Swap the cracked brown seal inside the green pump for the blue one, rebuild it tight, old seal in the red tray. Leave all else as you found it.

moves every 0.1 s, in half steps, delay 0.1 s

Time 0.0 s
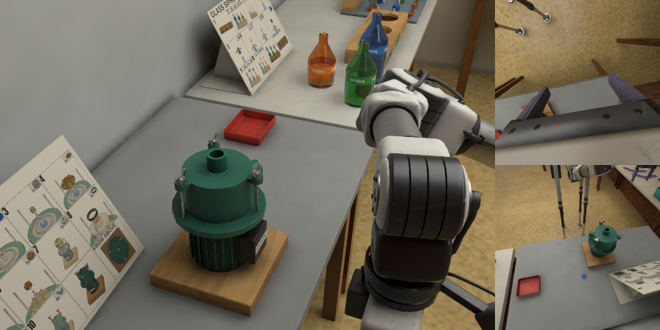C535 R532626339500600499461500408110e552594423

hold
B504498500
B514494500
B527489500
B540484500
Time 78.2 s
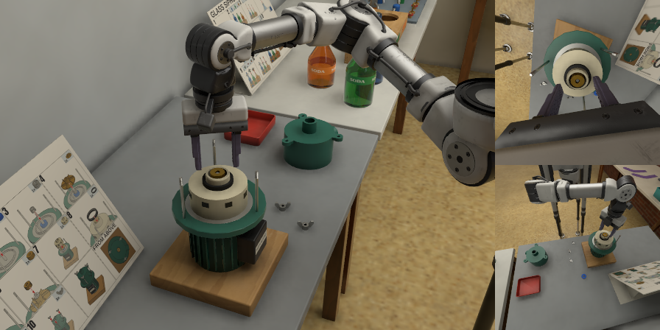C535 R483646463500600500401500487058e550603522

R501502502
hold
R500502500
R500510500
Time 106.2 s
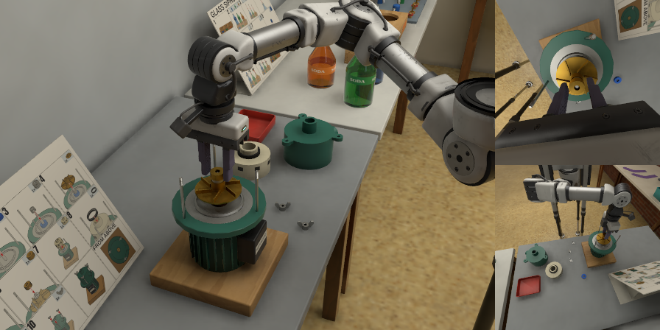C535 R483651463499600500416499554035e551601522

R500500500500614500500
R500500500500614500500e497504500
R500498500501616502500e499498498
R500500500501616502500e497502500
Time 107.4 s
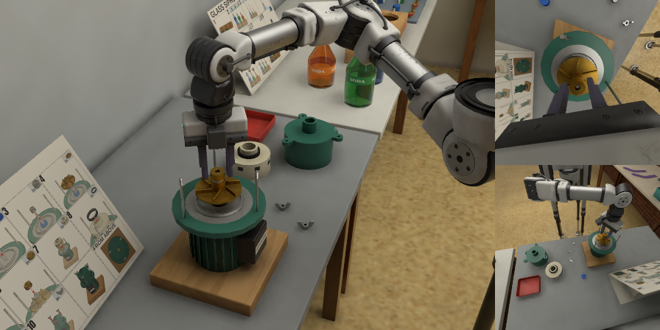C535 R483651463501600501600499503035e551600521

R500500500500604500465
R500500500500564500500
hold
hold
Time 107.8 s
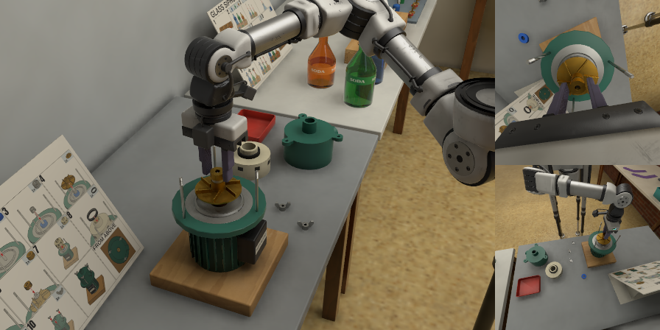C535 R483651463501600500584499446035e553594519

hold
hold
R500500500500490500500
R500500500500452500500
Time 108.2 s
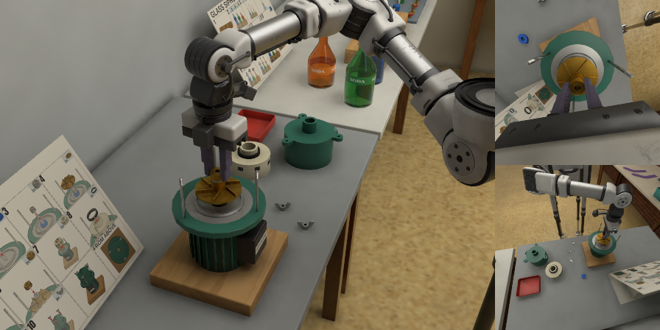C535 R483652463501600500585499447026e553594519

R500500500500414500500
R500498500500396500500e488538511
R500498500500394500500
R500498500500394500500
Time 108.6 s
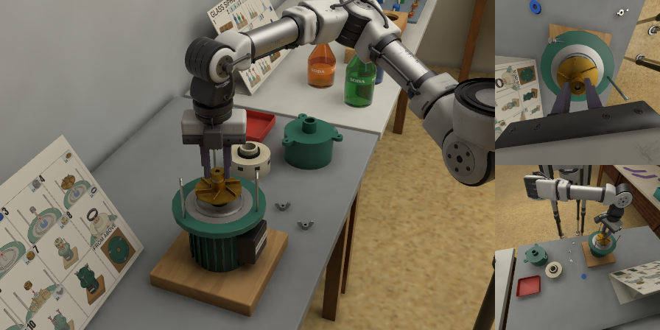C535 R483651463501600501600499506026e551599521

R500500500500392500500
R500498500500392500500e489534506
R500498500500392500500
R500498500500394500500
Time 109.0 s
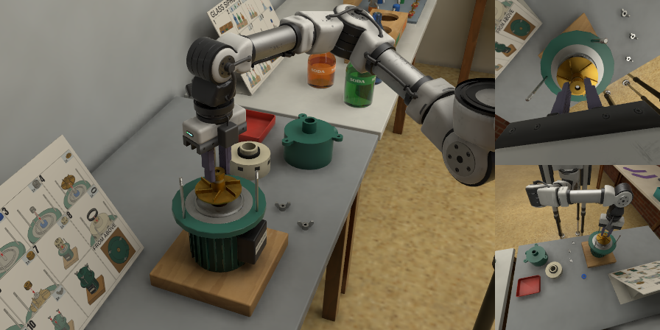C535 R483651463500600501566499575026e549606523

R500498500502394499500
R500498500502392499500e500500500
R500498500502392499500
R500498500502394499500e500500500
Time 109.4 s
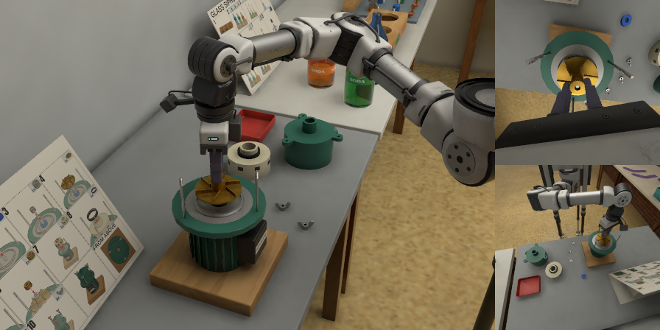C535 R483651463499600500493500600026e548610523

R498498501502394499500e502490499
R498498501502392499500
R498498501502392499500e498506501
R500498500500392500500e502494499
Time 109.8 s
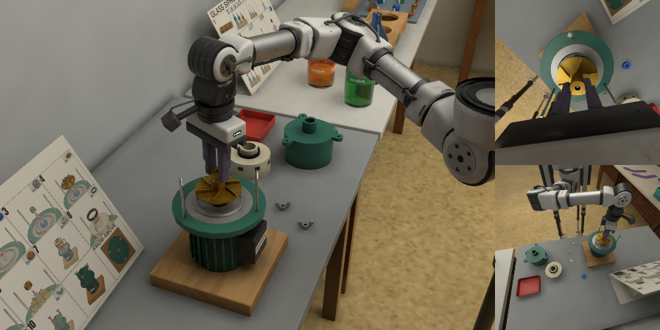C535 R483651463499600500424500565026e548610524

R500498500500394500500
R498498501500394500500e500502500
R498498501500392500500e502492499
R498498501500392500500
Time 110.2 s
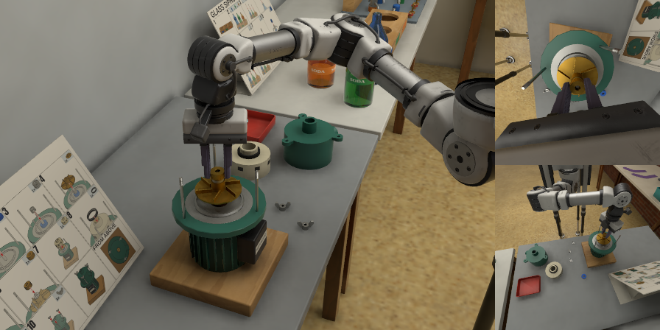C535 R483651463499600499400499492026e548611524

R498498501500394500500e497504500
R498498501500394500500e500492497
R498500501500392500500
R498500501500392500500e500492497
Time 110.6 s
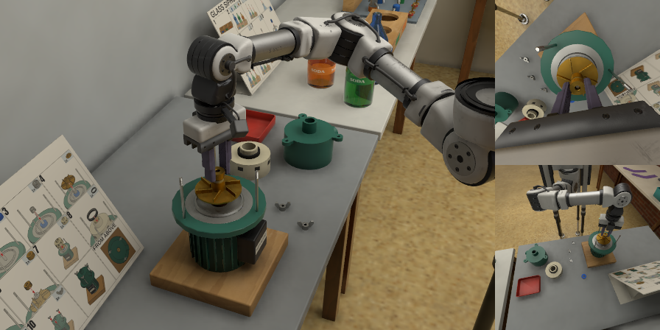C535 R483651463500600499436499423026e548610524

R498500501500394500500e500490497
R500500500500394500500
R498498501502392499500
R500498500500392500500
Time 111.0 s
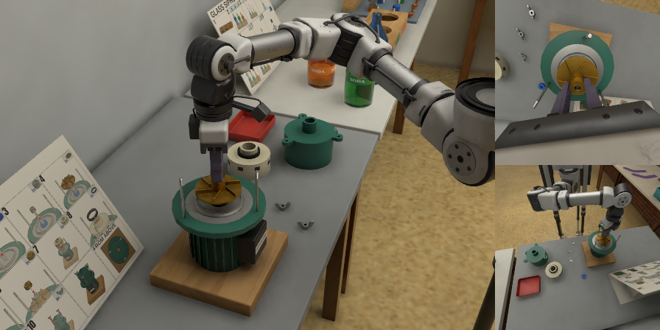C535 R483651463501600499510499400026e548611523

R500498500500404500500
R499498498501442502500
R499500498500478500500
R499500498500496500500
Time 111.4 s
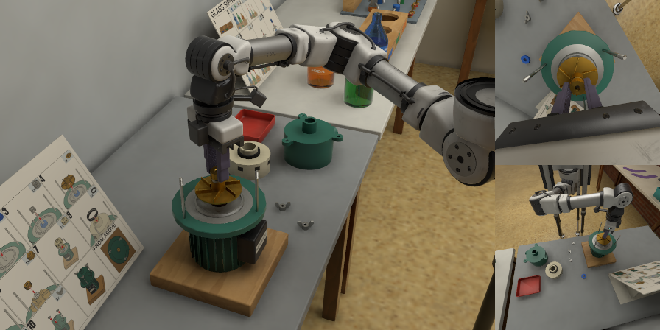C535 R483651463501600500561499421026e546615523

hold
R500500500500502500510
R500500500500502500509
hold
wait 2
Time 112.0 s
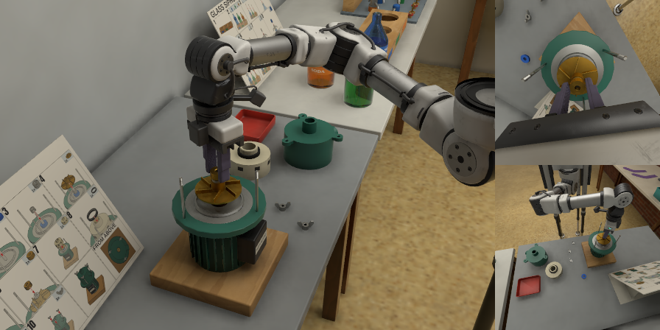C535 R483651463501600500561499421036e546615523

hold
R500500500500510500500
R500500500500550500500
R500500500500592500500
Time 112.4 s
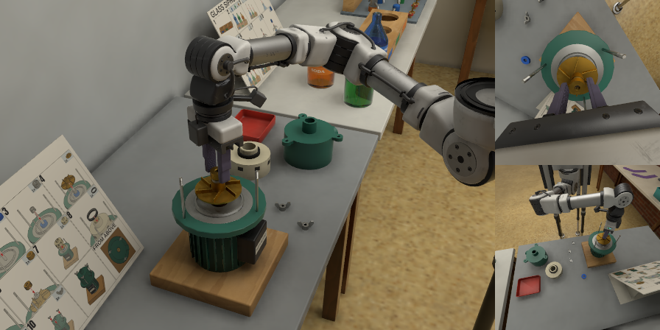C535 R483651463501600499555499417035e546615523

R500498500500612500500
R500498500501614502500
R500500500501614502500
R500500500498614501500
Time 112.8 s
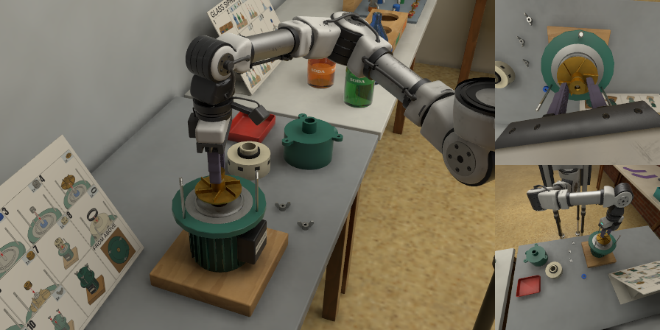C535 R483651463500600500478500403035e548610523

R498500501498616501500e515462496
R500500500500616500500
R500500500500614500500
R500500500498614501500e504494499
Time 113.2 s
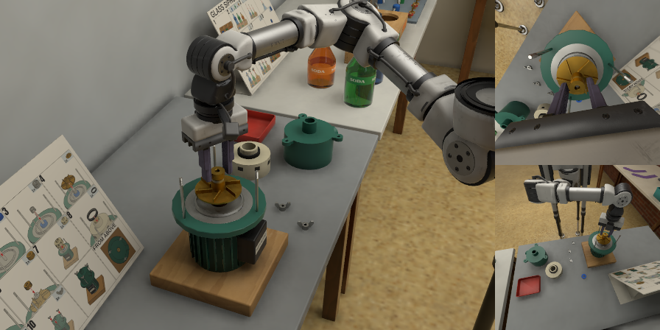C535 R483651463500600499412500453035e551602522

R498500501498614501500
R500500500500614500500e498506501
R500498500500616500500
R500500500500616500500e498504501
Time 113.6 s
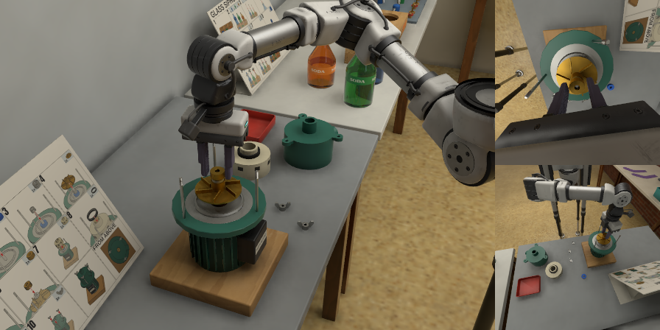C535 R483651463499600500406500534035e552600522

R501500502501614502500e498504501
R500500500501614502500e500500500
R500500500500614500500e499500498
R500500500500614500500
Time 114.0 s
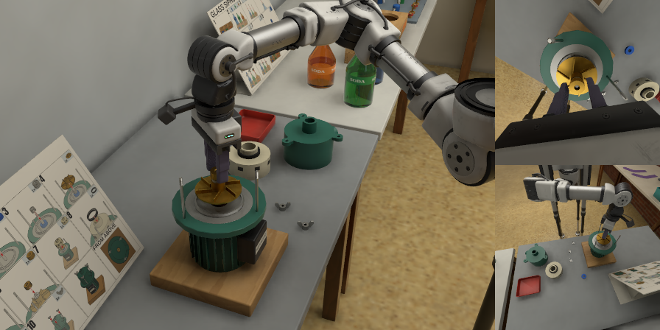C535 R483651463499600501464499593035e551600522

R500500500500616500500e497502500
R500500500501616502500
R500502500498614501500e497508502
R500500500500614500500e498504501
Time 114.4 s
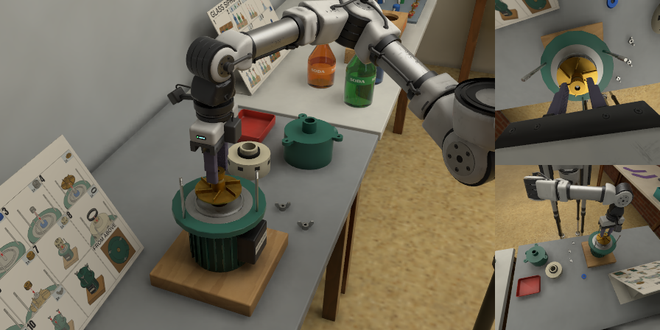C535 R483651463500600501546499589035e551599521

R500500500500614500500e497504500
R500500500500616500500e499500498
R500500500500616500500e502496499
R500500500500614500500e500500500
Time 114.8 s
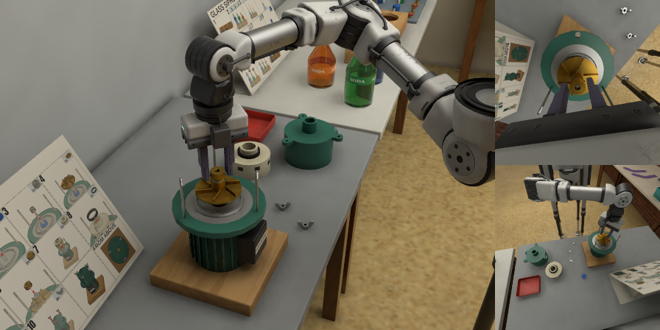C535 R483651463501600500597499524035e551600521

R502500499501614502500e502494499
R502500499500604500465
R500498500500564500500
hold
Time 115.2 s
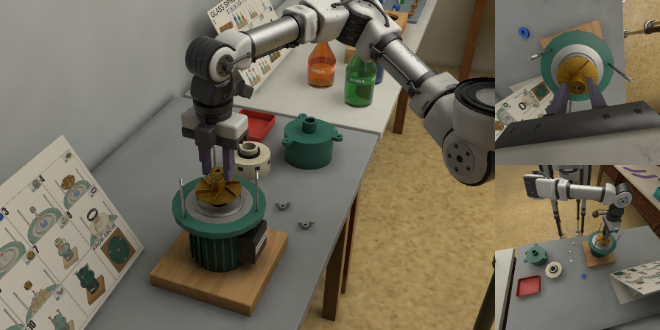C535 R483651463501600500586499450033e552598521

hold
R500500500500490500500
R500500500500452500500
R500500500500414500500
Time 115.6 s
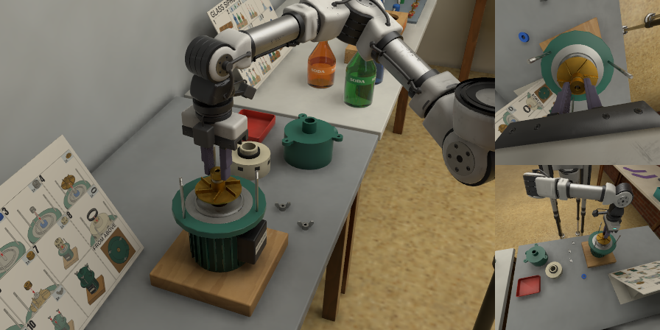C535 R483651463501600500588499452025e552597521

R500500500500396500500
R500500500500392500500e488538507
R500500500500392500500
R500500500500394500500
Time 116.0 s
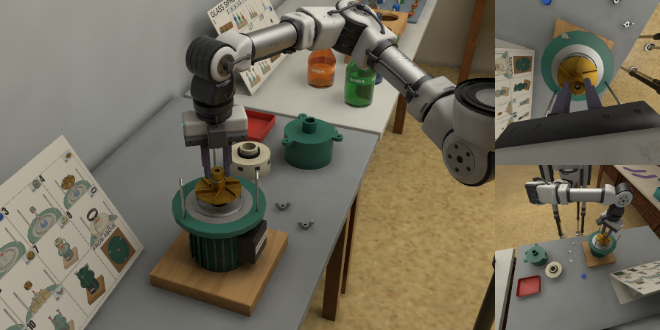C535 R483651463500600501597499526025e550603522

R500500500502394499500
R500500500502392499500
R500500500502392499500e498504501
R500500500502392499500
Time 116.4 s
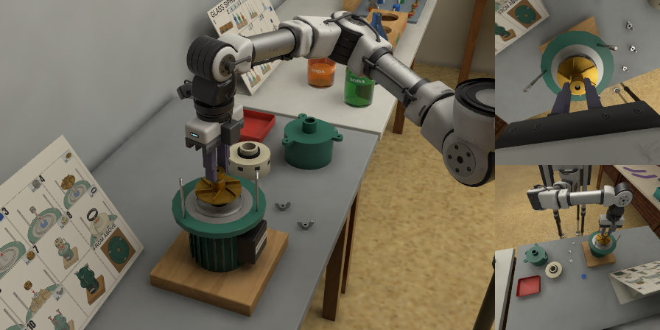C535 R483651463500600501549500587025e548609523

R500500500502394499500
R500500500502394499500e502494499
R500500500502392499500
R500500500502392499500e498506501
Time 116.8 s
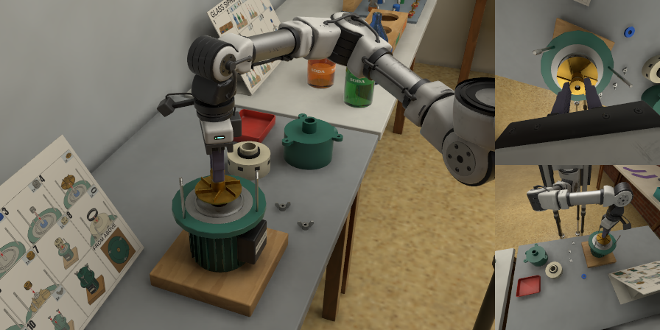C535 R483651463499600500473499596025e548610523

R498500501500392500500e506490501
R500500500500394500500
R498500501500394500500
R498500501500392500500e503496500
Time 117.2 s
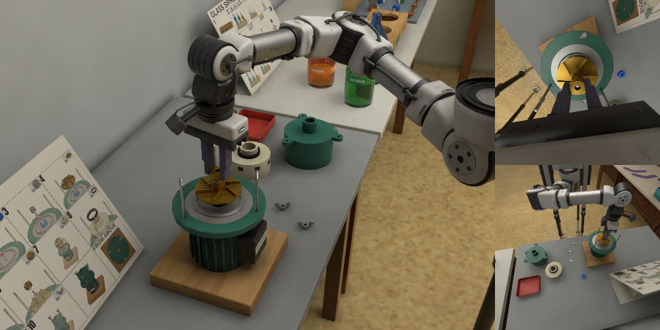C535 R483651463499600500413499549025e548610523

R498500501500392500500
R498500501500394500500
R498500501500394500500e502494499
R498500501500392500500
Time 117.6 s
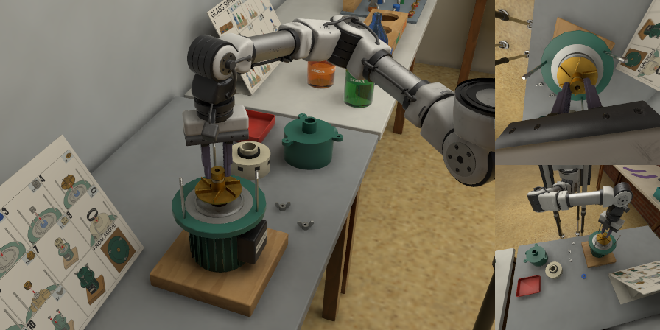C535 R483651463500600499404499472025e548612524

R498500501500392500500e497506500
R498500501500394500500e502492499
R498500501500394500500
R498500501501392502500e500498500
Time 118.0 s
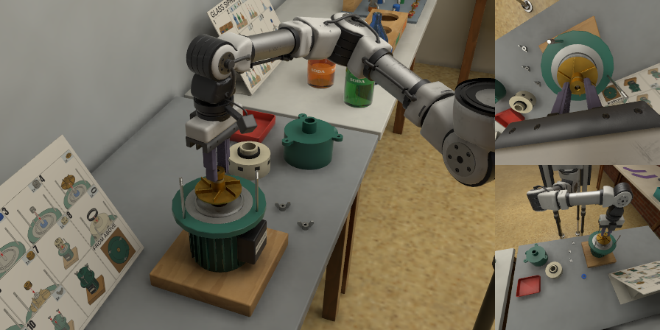C535 R483651463500600499452499412025e548610523

R498500501500392500500e502490499
R498500501500394500500
R498500501500394500500
R497500500500402500500
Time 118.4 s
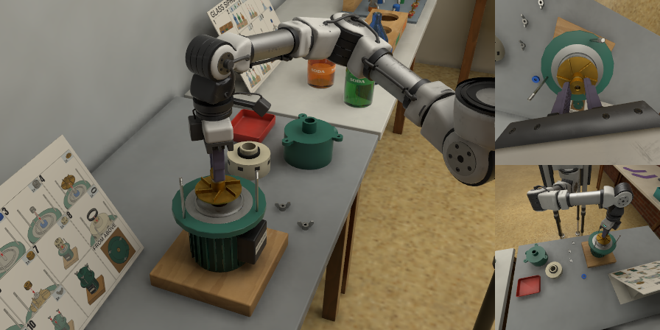C535 R483651463501600499529499404025e548610523

R499500498500440500500
hold
hold
R500500500500500500510
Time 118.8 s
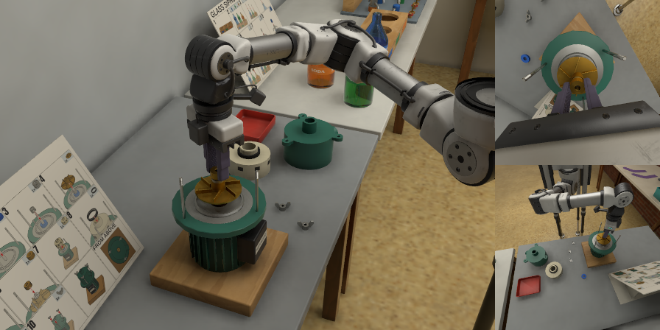C535 R483651463501600500561499421025e547614523

hold
hold
hold
hold
R500500500500526500500
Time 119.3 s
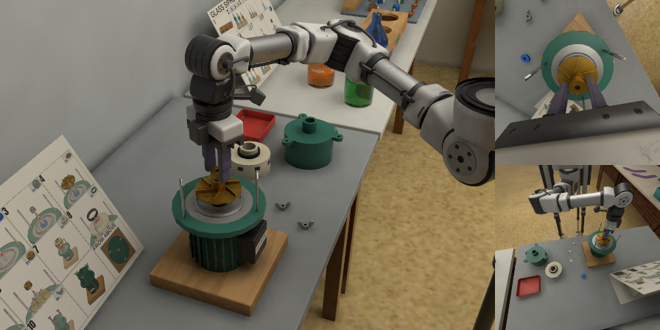C535 R483651463501600500561499421035e547614523

R500500500501568502500
R500500500501596502500
R499500498500602500500e512470499
R500500500498604501500
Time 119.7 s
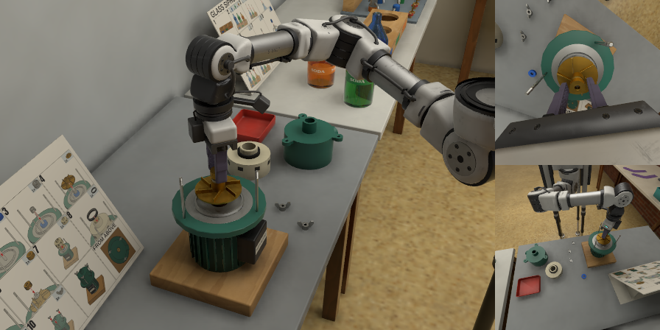C535 R483651463501600500524500403035e548611523

R498500501498604501500
R500500500500604500500
R500500500500604500500
R500500500500604500500e515462494
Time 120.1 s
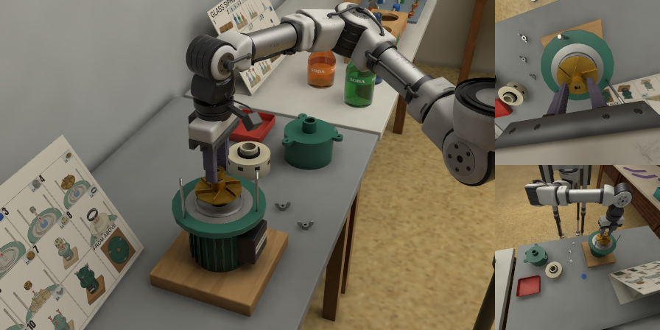C535 R483651463500600499450499413035e550604523

R500500500498602501500e507486500
R500498500498602501500e503498500
R500500500500604500500e501502502
R498500501500604500500e497504500
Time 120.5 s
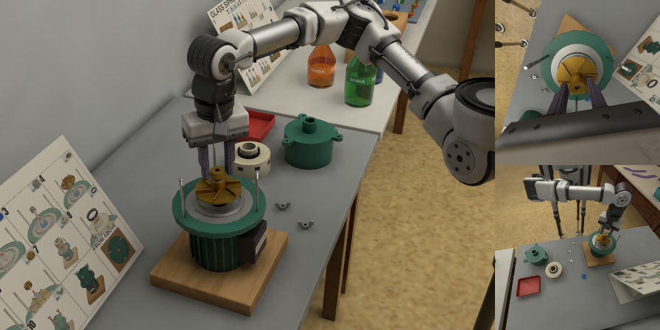C535 R483651463499600499404499472035e552600522

R500500500500604500500e500498500
R500500500500604500500e498504501
R500500500501604502500
R500500500501604502500e498506501
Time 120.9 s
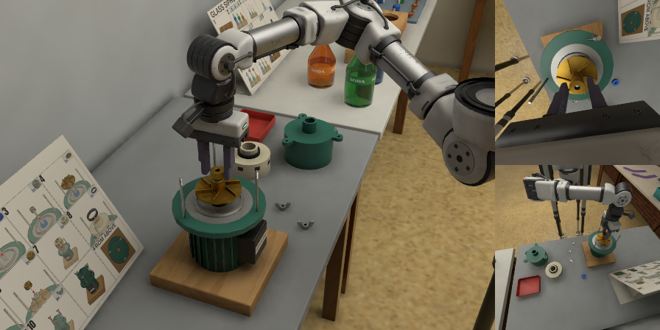C535 R483651463499600500412500547035e551601522

R500500500500604500500
R500502500498604501500e502496499
R500500500501602502500e498504501
R500500500500576500500
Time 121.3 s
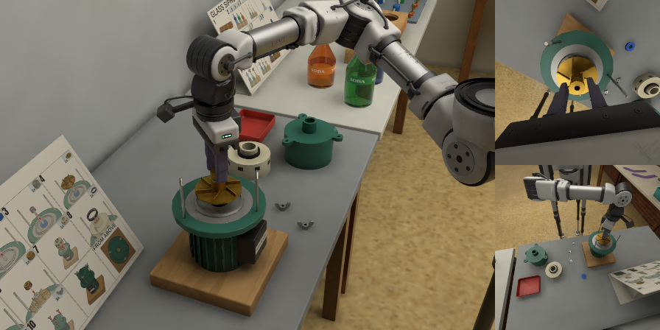C535 R483651463499600500469499595035e551600522

R498500501500536500500
hold
R500500500500500500465
R500500500
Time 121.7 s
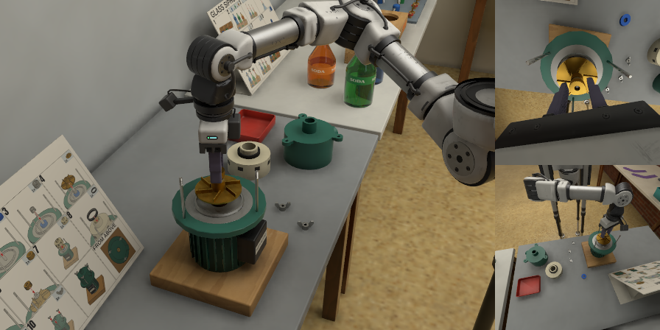C535 R483651463499600501503499600035e551600522

hold
hold
hold
hold
hold
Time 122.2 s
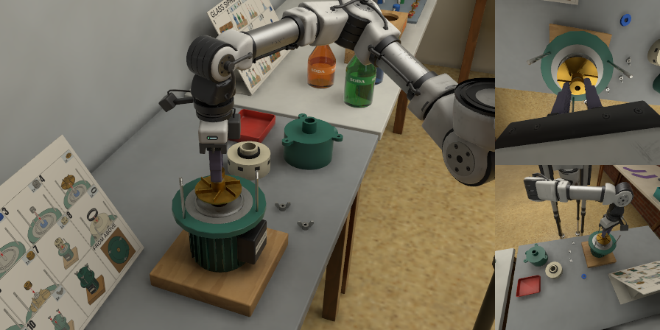C535 R483651463499600501503499600025e551600522

R501500502500474500500
R500500500500432500500
R500498500500404500500
R500498500500396500500e489534506
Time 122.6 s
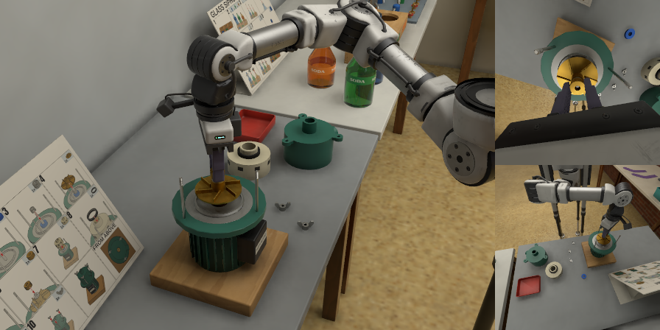C535 R483651463499600500471499596025e551602522

R500498500502396499500
R500498500500398500500
R500498500500398500500
R500498503500396500500e501500502
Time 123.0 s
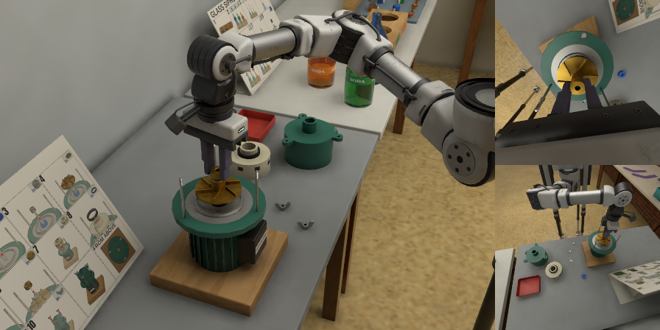C535 R483651463499600500413500550025e549609523

R498498501500396500500
R498498501501396502500e498508501
R498496501500396500500e502494499
R498496501500396500500
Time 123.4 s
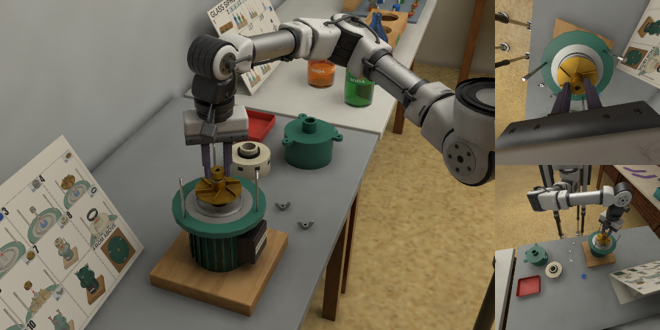C535 R483651463500600499403499475025e548611524

R498496501501398502500e497504500
R498496501500396500500e504488499
R498496501500396500500
R498496501500396500500e500492497
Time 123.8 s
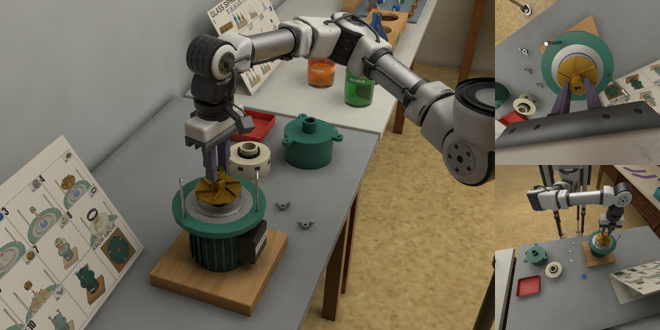C535 R483651463501600499448499415025e548610523

R498496501500396500500e502490499
R498496501501398502500
R497494500500398500500
R497494500500396500500
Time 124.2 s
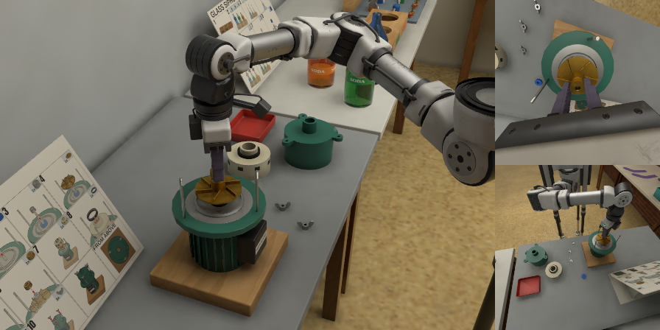C535 R483651463501600500521499402025e548610523

R497494500498422501500
R499496498498464501500
hold
hold
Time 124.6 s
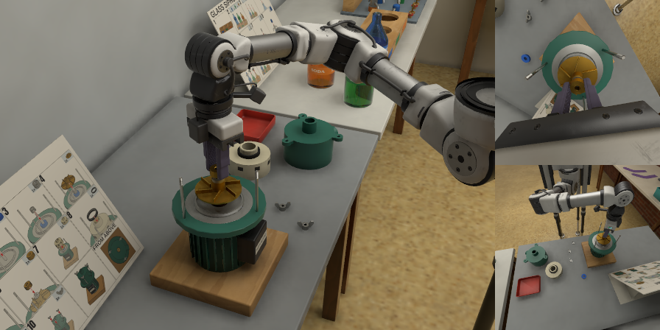C535 R483650463501600499561499421025e546614523

R500482500
R498464504
R499452526500506500500
R499452551500514500500
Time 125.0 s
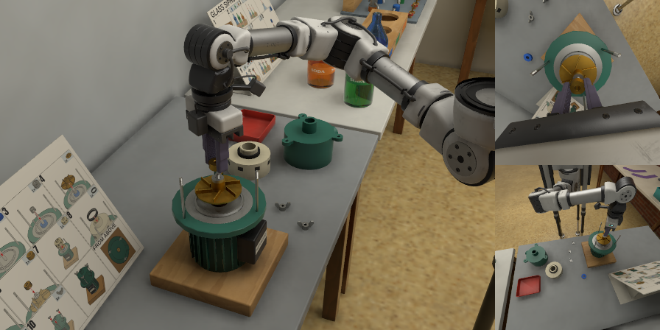C535 R483645464501600499561499421025e546612523

R497468582500522500500
R494490602502528499500
R496502611502530499500
R496504611500530500500e554486525
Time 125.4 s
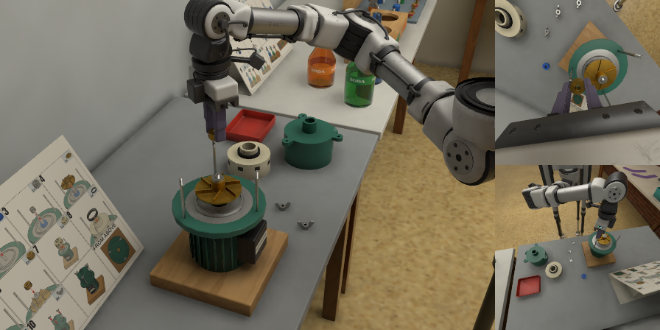C535 R482640482501600499546499411025e553610527

R496504611500530500500e553472517
R496502611503530500500e540480513
R495508609503530500500e531502514
R495518606500532500500e522510513
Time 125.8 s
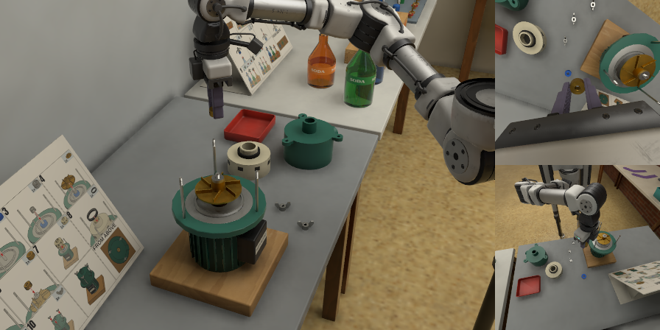C535 R481640505501600499526499403025e563606531

R496540598500534500500
R497560585501536502500
R497584560501534502500
R500598537500532500500
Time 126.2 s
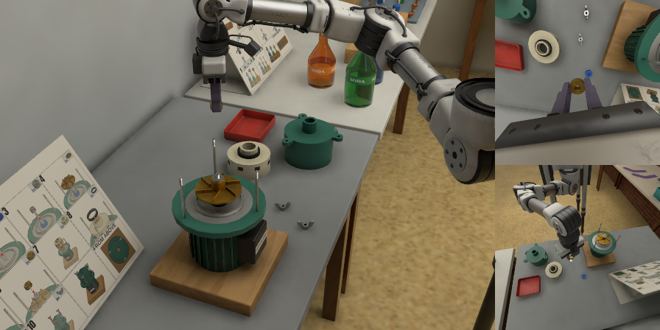C535 R480650525500600499500499400025e567611534

R500606517500528500500
R501608504501526502500
R500610497501524502500
R500608497500524500500
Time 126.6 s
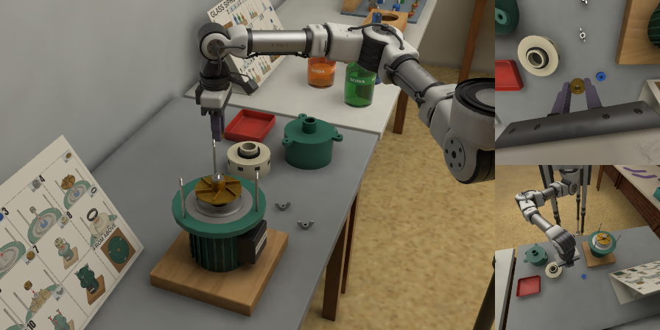C535 R480673529500600499479499402025e570621537

R499608498500524500500
R500606500500524500500
R502596499500522500500
R502580499500518500500
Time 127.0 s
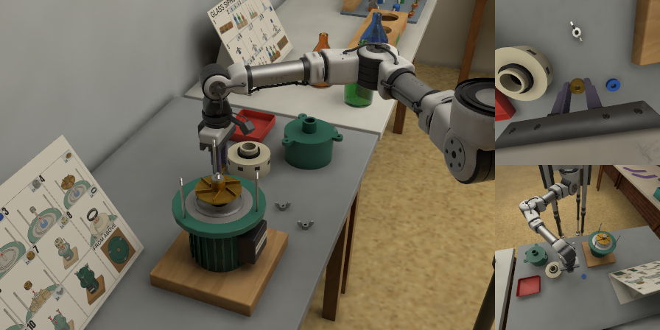C535 R480697529501600499462499408025e570632537

R500556500500512500500
R500536500
R500524500
R500520500
